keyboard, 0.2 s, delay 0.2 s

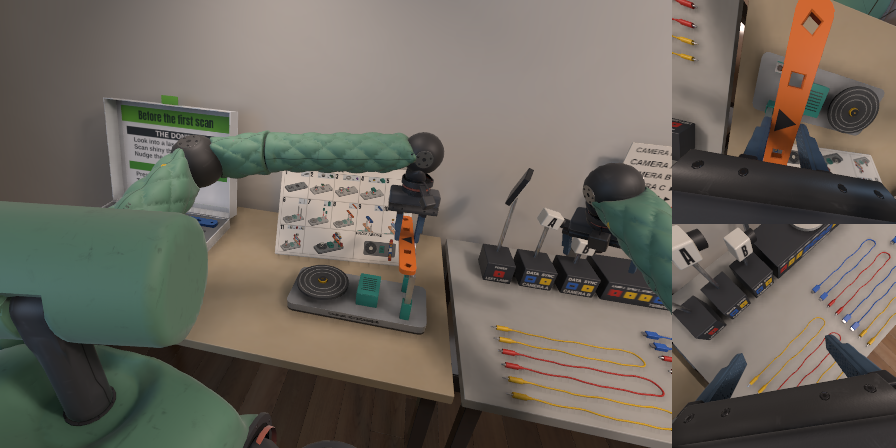R 596 425 646, 41 88 24, 71 -14 -69, 110. L 199 457 748, -1 100 -1, -99 -1 14, 35. Base. Camera 679, 3 50 86, 100 -6 0

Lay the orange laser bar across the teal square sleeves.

R> a1 w1 L> d3 f6 s1 x6
